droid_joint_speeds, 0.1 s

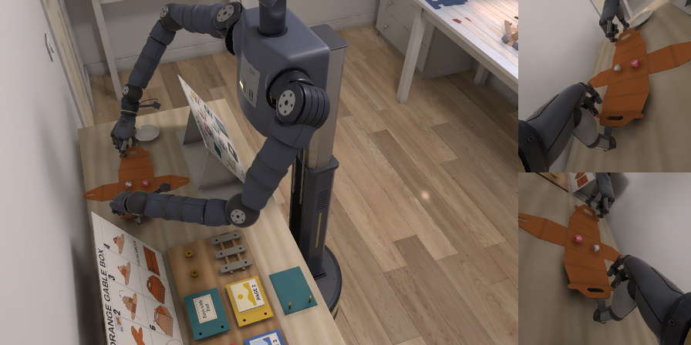R joints 55 67 -104 79 -11 24 68, 459 -365 37, 10 12 -99, 61 78 15, 32, tips 15 15 108, 15 80 109, 6 44 74, -10 40 66, -21 39 60. L joints 30 6 -46 67 57 -49 -47, 524 -64 37, 5 -14 -99, -31 94 -15, 32, tips 16 -15 108, 15 -79 109, 6 -43 74, -10 -40 66, -21 -39 59. Torso joints 836. Base. Camera 547 1070 1271, -28 -65 -71, -92 40 -1

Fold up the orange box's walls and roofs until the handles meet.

[0.03, 0.16, 0.12, 0.29, 0.06, 0.00, -0.02, 0.68, 0.000, 0.000, 0.000, 0.000, 0.000, 0.000, 0.000, 0.000, 0.000, 0.000, 0.000, 0.000, 0.000, 0.000, 0.000, -0.04, 0.02, 0.05, 0.31, 0.01, -0.04, 0.14, 0.67, 0.000, 0.000, 0.000, 0.000, 0.000, 0.000, 0.000, 0.000, 0.000, 0.000, 0.000, 0.000, 0.000, 0.000, 0.000, 0.000, 0.000, 0.000, 0.00]
